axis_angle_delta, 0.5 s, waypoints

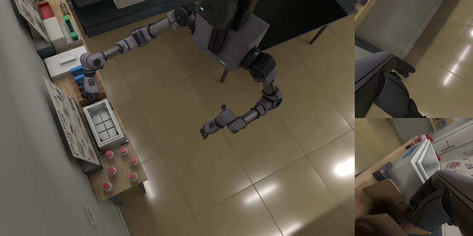R 575 -453 934, 41 -11 -90, 38 92 6, 3, tips 15 38 124, 21 55 126, 5 55 125, -11 40 66, -27 38 60. L 241 204 872, -22 25 -94, -67 66 33, 96, tips 15 12 123, 26 -105 124, 5 -106 125, -16 -106 122, -40 -102 103. Base. Camera 855 296 2369, -33 -18 -93, -63 77 7

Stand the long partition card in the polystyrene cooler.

right position: 0.1 0.1 2.8; rotation: 0.00 0.02 -1.00 0.8; gripper: 0.0; thumb: 0.1 1.2 -0.4; index: 0.0 -0.7 -0.2; middle: 0.0 -0.6 -0.2; ring: 0.0 0.0 -0.3; little: 0.0 0.0 -0.3
left position: 0.0 0.0 0.0; thumb: 0.0 0.0 0.0; index: 0.0 0.0 0.0; middle: 0.0 0.0 0.0
base: 0.0 0.0 0.0
